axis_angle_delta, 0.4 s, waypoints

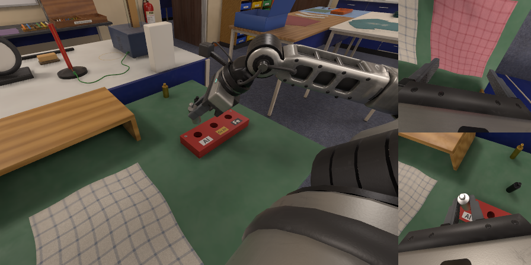R 393 -327 136, 61 26 -75, 52 -84 13, 23. L 377 282 160, 0 0 -100, 0 100 0, 110. Base. Head -44 41. Camera 101 -59 405, 54 -52 -65, -69 -72 0

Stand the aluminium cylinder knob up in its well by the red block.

right position: 1.0 -2.2 -2.1; rotation: 0.74 -0.45 -0.50 14.6; gripper: 0.0
left position: 0.0 0.0 0.0
base: 0.0 0.0 0.0
head: 0.2 0.0
